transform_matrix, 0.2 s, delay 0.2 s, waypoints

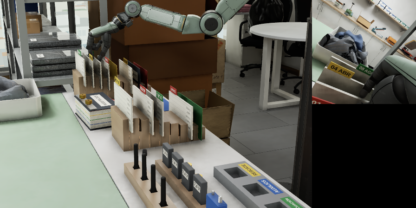R 850 101 184, 20 10 -98, 94 25 22, 3, tips 19 40 149, 22 72 150, 8 53 89, -14 49 80. Base. Camera 286 1945 583, 15 -94 -31, -99 -16 -1
matrix: -0.267 0.943 0.198 0.850 0.963 0.252 0.097 0.101 0.042 0.217 -0.975 0.184; gripper: 0.003; thumb: 0.019 0.040 0.149; index: 0.022 0.072 0.150; middle: 0.008 0.053 0.089; ring: -0.014 0.049 0.080
base: 0.000 0.000 0.000

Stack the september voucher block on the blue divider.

matrix: -0.265 0.943 0.203 0.850 0.963 0.250 0.097 0.101 0.041 0.221 -0.974 0.177; gripper: 0.004; ring: -0.014 0.048 0.079
